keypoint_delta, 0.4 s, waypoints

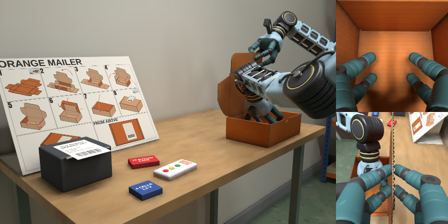R 308 33 1064, -59 61 -52, -70 -7 71, 0, tips 19 -4 130, 19 8 131, -19 7 131, -19 -5 130. L 329 249 996, 41 82 40, 70 0 -72, 47, tips 19 32 131, 19 -31 130, -19 -32 130, -19 31 131. Base. Camera 1057, 0 19 98, 100 1 0

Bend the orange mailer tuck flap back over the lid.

R515511486466494534468481532t500527481i500461467m500462467r500537469 L501506499502501497496501503t500500500i500500500m500501501r500505502
